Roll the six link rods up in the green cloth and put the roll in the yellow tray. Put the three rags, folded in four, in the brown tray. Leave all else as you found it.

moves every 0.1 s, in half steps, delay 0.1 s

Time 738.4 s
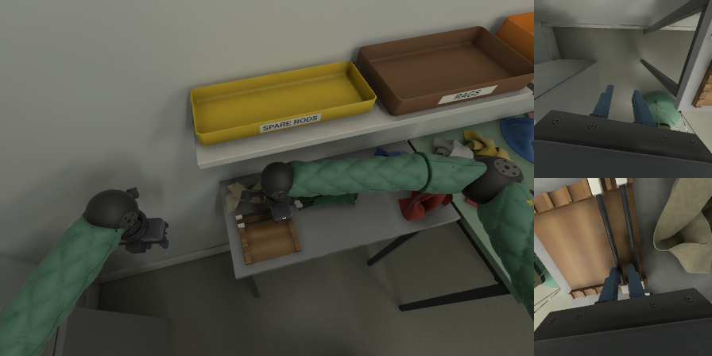C558 R506683327500600500477500597017e632629324 L425664299500600500600500504034e379624183

R508474499
R508472499e497488500
R508474499e497488500 Le502506513
R511478502
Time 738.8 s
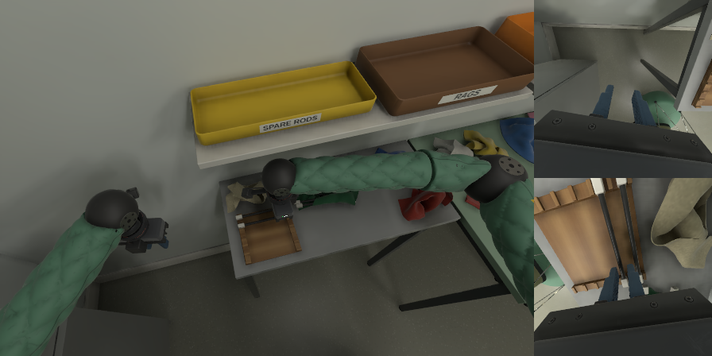C558 R507679327500600500477500597017e633627324 L425664299500600500600500504034e379623183

R518488507500502500500
R524488512
R535494520500506500500
R545494528500508500500
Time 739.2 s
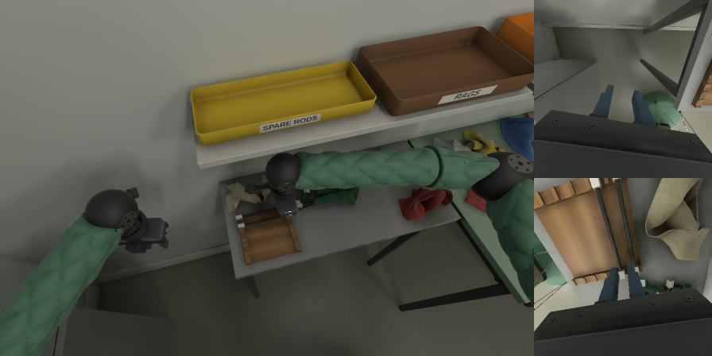C558 R511676329500600500478500598017e638625324 L425664299500600501600500504034e379624183

R554494539500510500500
R556496543500512500500
R560496547500514500500e542504497
R559496545500512500500e539502494
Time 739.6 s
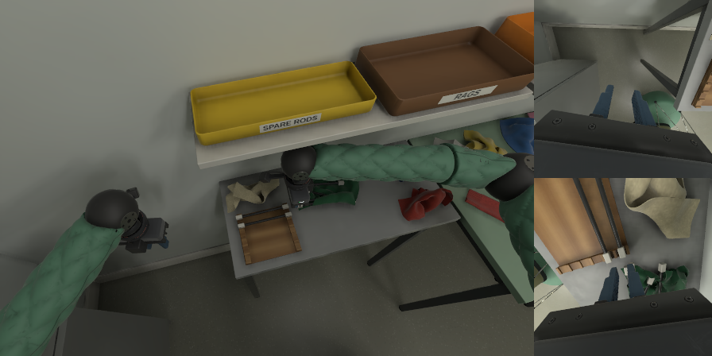C558 R521675338500600500486500599017e648626323 L425664299500600501600500504034e379624183

R556494543500512500500e536500495
R550496538500510500500e531502495
R541496533500508500500
R532496525500506500500
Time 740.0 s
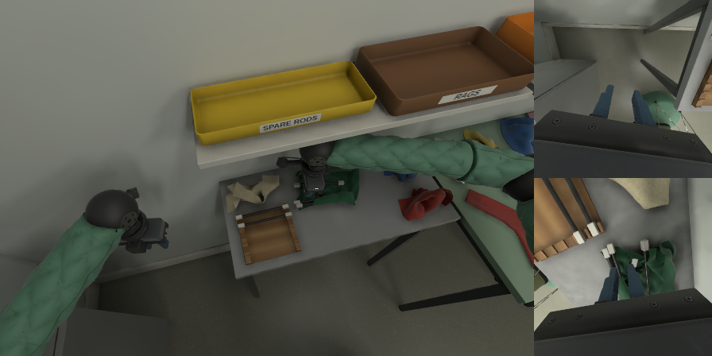C558 R531675345500600500493500600017e655625322 L425664299500600500600500504034e379624182

R516496512500504500500
hold
R501498498
hold
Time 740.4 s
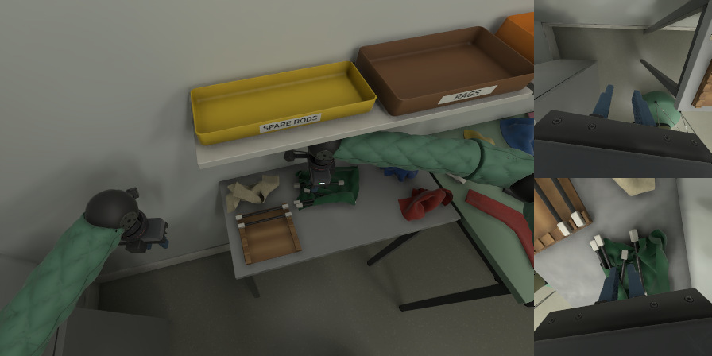C558 R535675349500600500496500600017e658625322 L425664299500600501600500504034e379624182

R504498501
R510502504
R516506509
R521508513
R525510517
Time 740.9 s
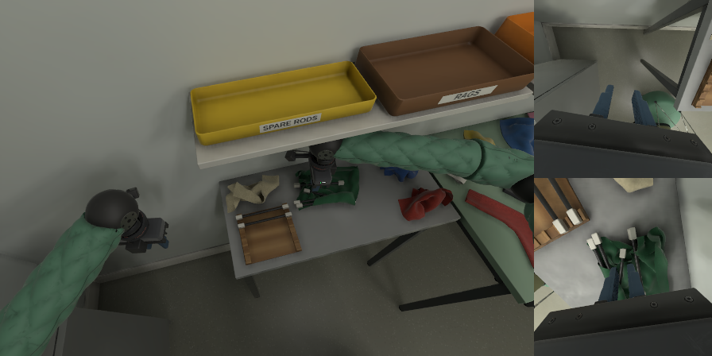C558 R536676350500600500496500600017e659626321 L425664299500600500600500504034e379624183

R527512518
R528514519
R527512518
R524510518
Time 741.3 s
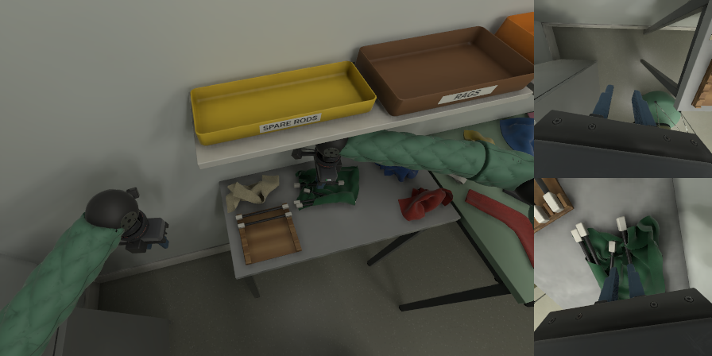C558 R542679354500600500496500600017e664628320 L425664299500600500600500504034e379624182

R519508514
R515506510
hold
R504500501
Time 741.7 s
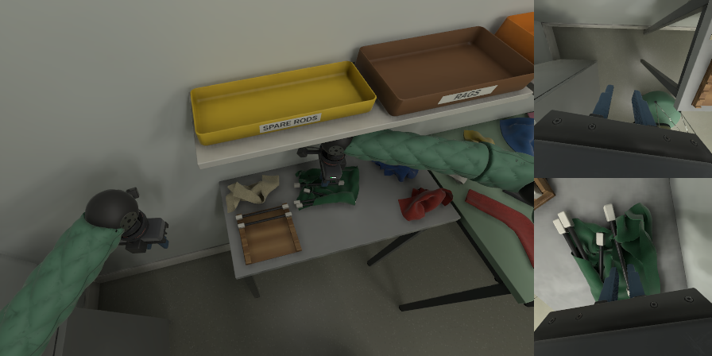C558 R545681357500600500496500600017e666629320 L425664299500600500600500504034e379624182

hold
hold
R514500499
R524502500500500500497
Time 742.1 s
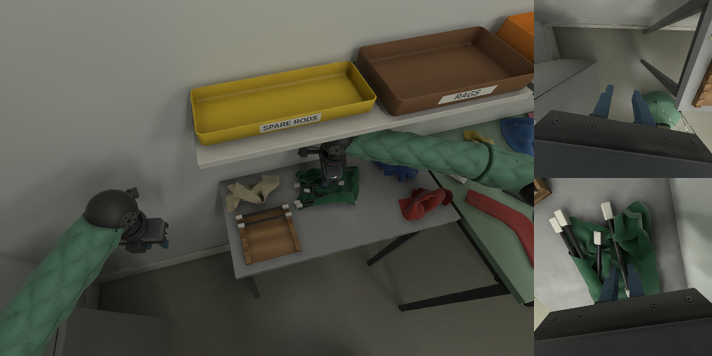C558 R546682357500600500496500600017e667629319 L425664299500600500600500504034e379624182

R527506499e514502496
R523506498
R513506498
R507506498
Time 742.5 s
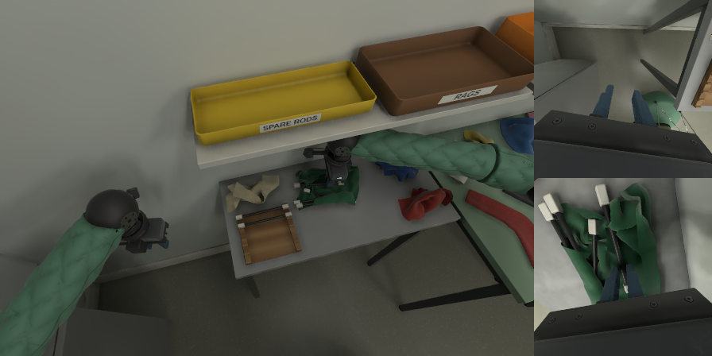C558 R550683358500600500496500600014e671629318 L425664299500600501600500504034e379625182

R503508500
R503508500
R501506498
hold
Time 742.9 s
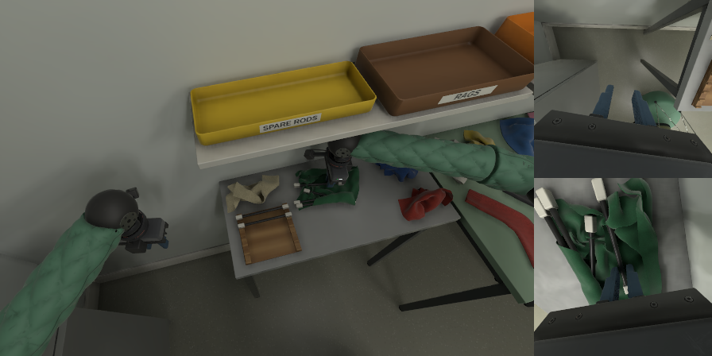C558 R550685358500600500496500600014e671630318 L425664299500600500600500504034e379625182

hold
R501498498502500501493
R501498498502500501493
R501498498500500500493
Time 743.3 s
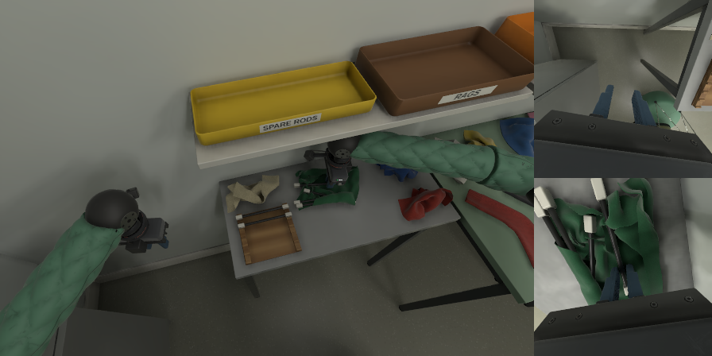C558 R550686358500600500496500600014e671630318 L425664299500600500600500504034e379625182

hold
hold
hold
hold
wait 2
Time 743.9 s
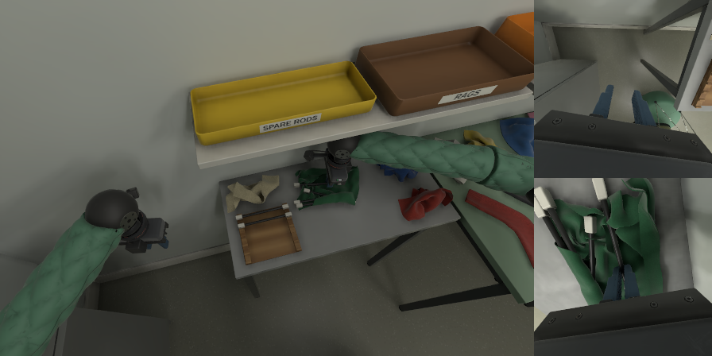C558 R550686358500600500496500600007e671630318 L425664299500600500600500504034e379625182

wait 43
R504492498
R503486497500500503500
R501480498499500504500
R501478498
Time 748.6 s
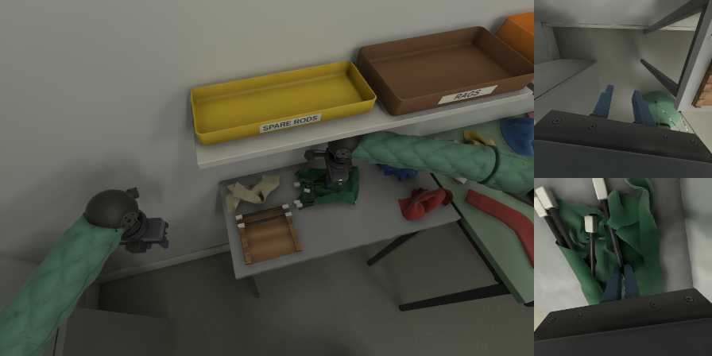C558 R550684357499600500496500600007e672630318 L425664299500600500600500504034e379625182

R500474500499500504500
R501474498
R501476498499500504500
R501478498
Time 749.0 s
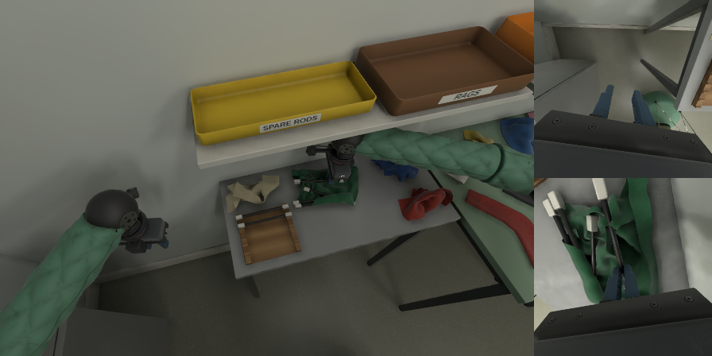C558 R550680358497600499496501600007e672629318 L425664299500600500600500504034e379625182

R501480498500502503500
R501484498
R501490498500500503500
hold
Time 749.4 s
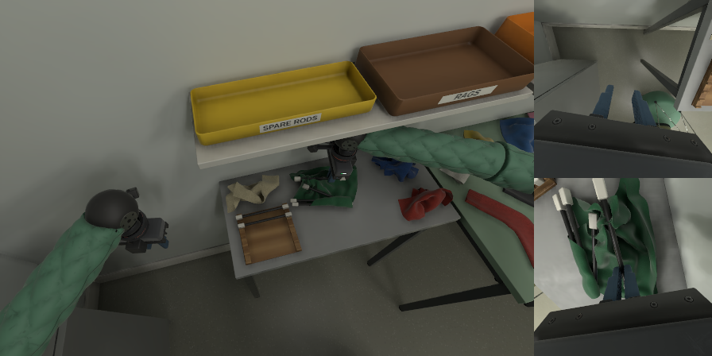C558 R550677357495600499497501600007e673628318 L425664299500600500600500504034e379625182

hold
hold
L520498501501500498500
L540498506503500497500
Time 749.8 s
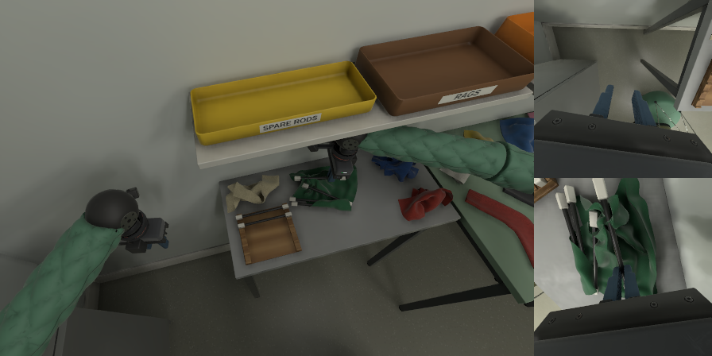C558 R550677358494600499496501600007e673628318 L425664299500600501600500504034e379625183

L556500509505500494500
L562500508505498491500
L570500508505498491500e507500535
L576500510507498492500e507500538
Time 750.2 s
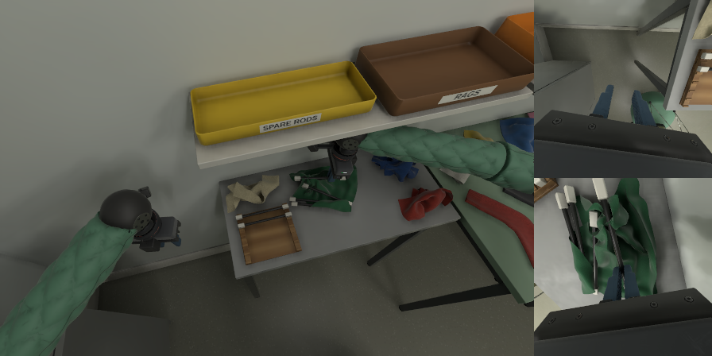C558 R550677358494600499496501600007e673628318 L437665301505600504600495505034e379625187

L579500513508498491500e507502538
L580504511506498490500
L582502513506498490500
L585502512506498490500
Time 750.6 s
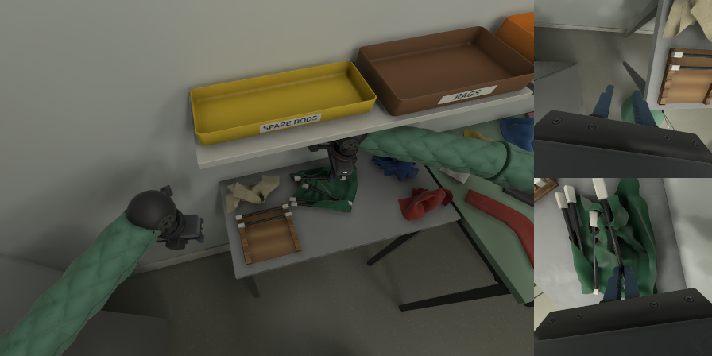C558 R550677358495600499496501600007e673628318 L451666304510599508599489506034e380625192

L583500514508498488500
L580502514506498490500
L576502513506498490500e513508546
L572502515506498490500e512502542
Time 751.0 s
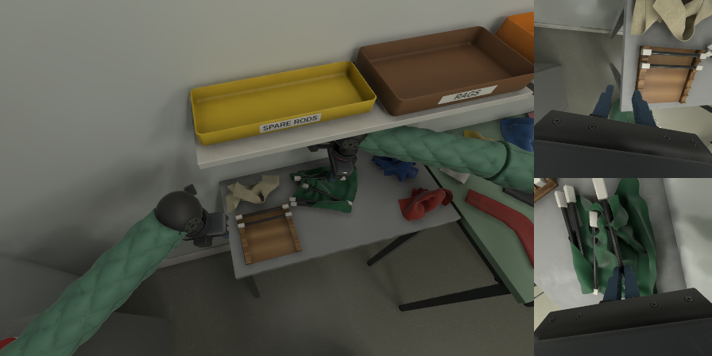C558 R550677358495600499496501600007e673628318 L469667307518598513598481507034e383627202

L565502517506498490500e513508540
L561504521505496491500
L556506530505496491500
L555506537506496490500
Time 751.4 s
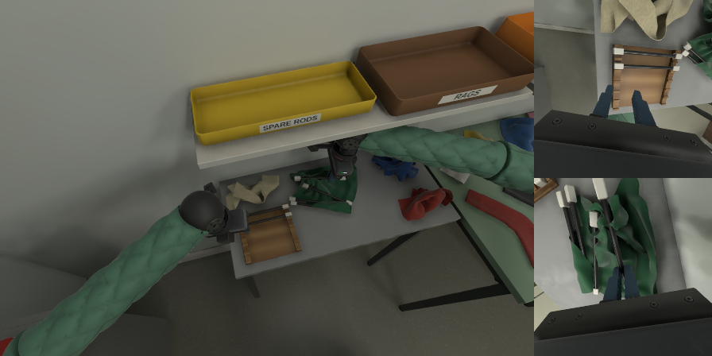C558 R550677358494600499496501600007e673628318 L481668311523596516597475508034e385628208

L551506544505494488500
L547506549505494488500
L548506555505494491500e527512560
Re490506502 L545506555505494491503
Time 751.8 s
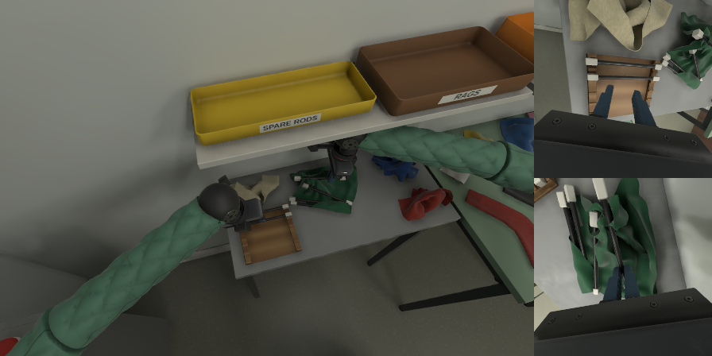C558 R550677358495600499496501600007e673628318 L492670321531593521594466511034e390631220

L544504556505494491500e531516559
L539502555504494493500e529518555
L538510551e531524556
L536502550503496497500
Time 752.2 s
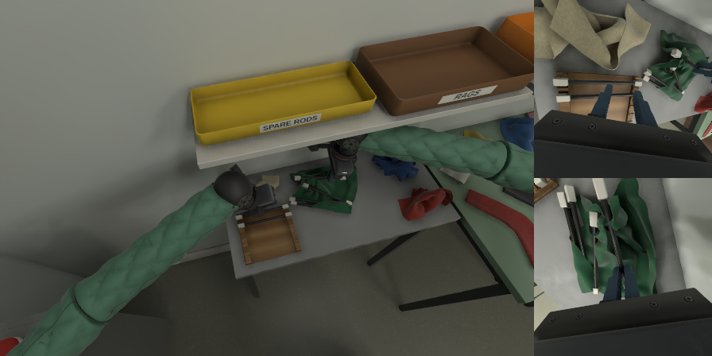C558 R550677357495600499496501600007e673628318 L500672332535591524591462513037e394633228

L538504548
L536504547500496500500
L536502547
L535502549499498502500
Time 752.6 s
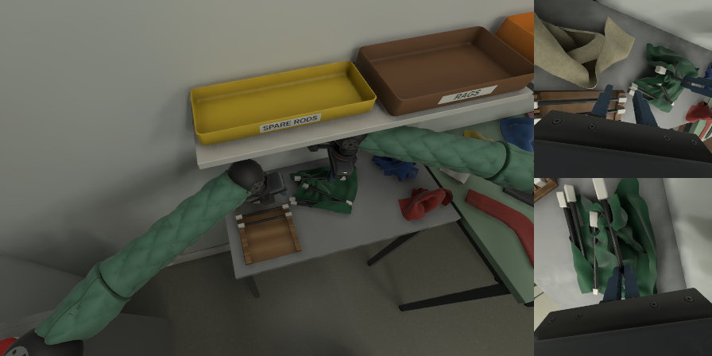C558 R550677358495600499496501600007e673628318 L507674342535590525591460515037e400634238

L532502549499498502500
L530502547497498500500e542504552
L530502547497498500500e545500555
L529502543
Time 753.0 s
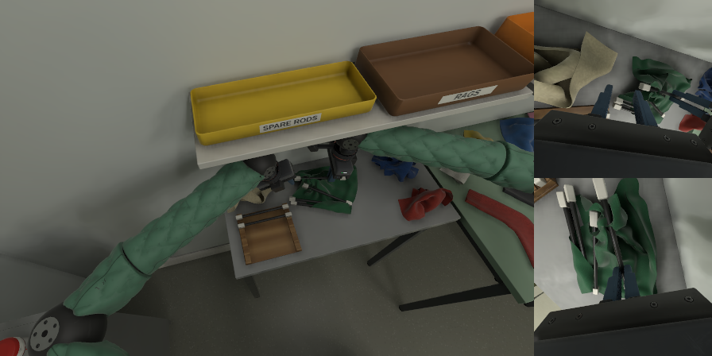C558 R550677358495600499496501600007e673627318 L514675354535591523590461517037e410634251

L525502538499498502500
L522498535497498500500
L519500527
L514500520499500502500
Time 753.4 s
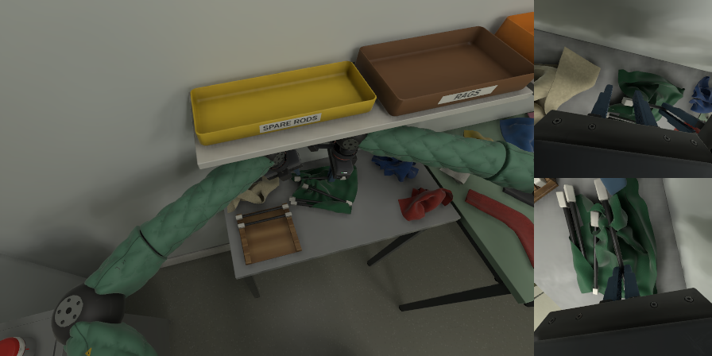C558 R550677358494600499496501600007e673628318 L519676361534591522591462519037e414634256

L508498512
hold
hold
hold
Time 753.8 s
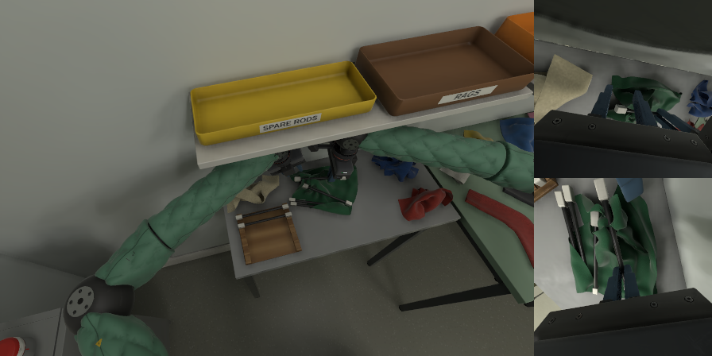C558 R550677358494600499496501600007e673628318 L520676364533592521591463519037e417634259

hold
hold
L500498497
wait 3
L503504500499500504500
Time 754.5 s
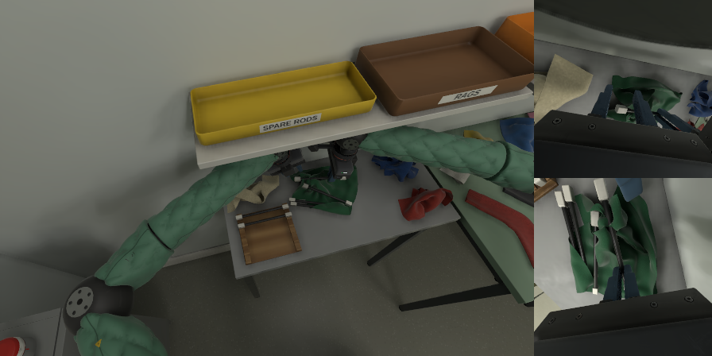C558 R550677358494600499496501600007e673628318 L520676364533592522591463519037e417634259

L506512500498500506500
L510518501498500509500
L510522501496500510500
L513522500497500513500
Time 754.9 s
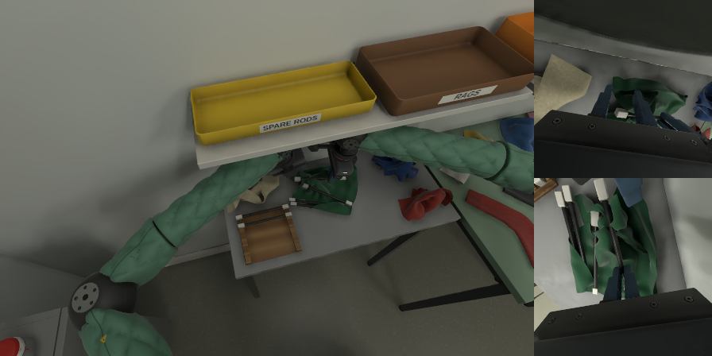C558 R550677358494600499496501600007e673628318 L522680365528594520593468520037e420634262

L510522501495500512500
L510518501496500510500
L506514500499500507500
L504504498
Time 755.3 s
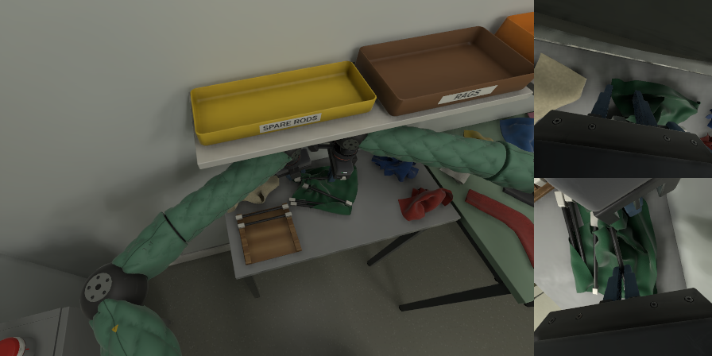C558 R550677358494600499496501600007e673628318 L524685365521596518595475521037e423634265

L501500498499500502497
hold
L501498498
hold
